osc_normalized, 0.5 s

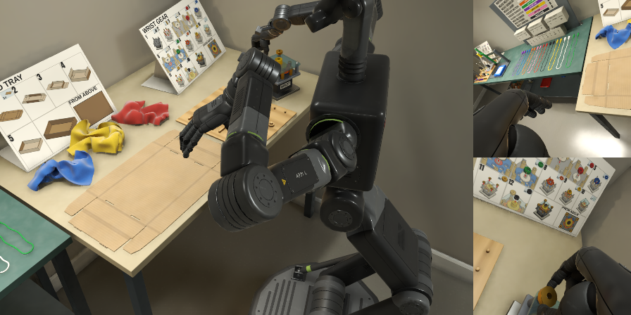R 377 -636 142, 1 2 -100, 82 -57 0, 13, tips 16 26 124, 15 63 125, 7 45 63, -10 42 56, -22 42 51. L 276 240 387, 0 1 -100, -94 -34 0, 96, tips 15 12 123, 21 -106 124, 4 -106 125, -13 -107 122, -28 -104 102. Base. Camera -34 1056 1069, 23 -74 -64, -96 -27 -3

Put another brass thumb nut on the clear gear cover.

[0.024, 0.042, 0.010, -0.032, 0.008, -0.013, 0.72, -0.004, -0.092, 0.023, -0.013, 0.090, 0.025, 0.000, 0.000, 0.000, 0.003, -0.001, -0.004, 0.000, 0.000, 0.000, 0.001, -0.002, 0.000, 0.000, 0.000, 0.000, -1.00, 0.000, 0.000, 0.000, 0.000, 0.000, 0.000, 0.000, 0.000, 0.000, 0.000, 0.000, 0.000, 0.000, 0.000, 0.000, 0.000, 0.000, 0.000]
